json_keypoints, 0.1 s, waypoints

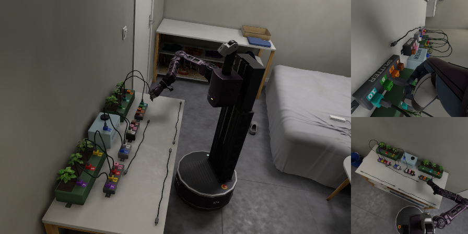R 505 -169 114, 69 -28 -67, 37 93 -1, 0, tips 15 28 90, 16 42 91, 6 38 52, -9 35 47, -18 35 43. Base. Camera 857 1397 1075, -28 -78 -57, -96 26 12
{"arm": {"points": [421.9, -135.1, 194.1, 500.9, -178.1, 114.0, 508.3, -159.5, 113.8], "thumb": [14.8, 28.4, 90.2], "index": [16.2, 42.3, 90.9], "middle": [5.6, 37.8, 52.4], "ring": [-8.8, 35.1, 47.1], "little": [-18.3, 35.1, 42.8]}, "base": [0.0, 0.0, 0.000]}

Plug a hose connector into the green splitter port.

{"arm": {"points": [442.3, -102.6, 179.7, 527.7, -162.9, 119.9, 537.9, -144.9, 119.8], "thumb": [16.3, 44.9, 81.2], "index": [19.6, 27.1, 79.8], "middle": [5.6, 37.8, 52.3], "ring": [-9.0, 35.3, 46.8], "little": [-17.7, 34.4, 43.2]}, "base": [0.0, -0.2, 0.000]}
